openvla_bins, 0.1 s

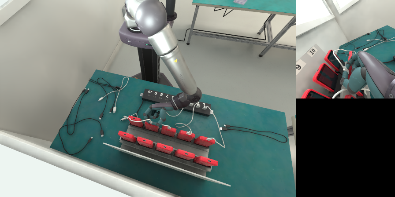R 9 122 622, -42 91 1, -87 -41 28, 0, tips 19 36 105, 18 57 108, 6 46 63, -11 43 56, -22 41 51. Base. Camera 754, -6 -45 -89

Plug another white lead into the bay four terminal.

129 129 128 126 120 124 1 128 128 128 128 128 128 128 128 128 128 128 128 128 128 128 128 128 128
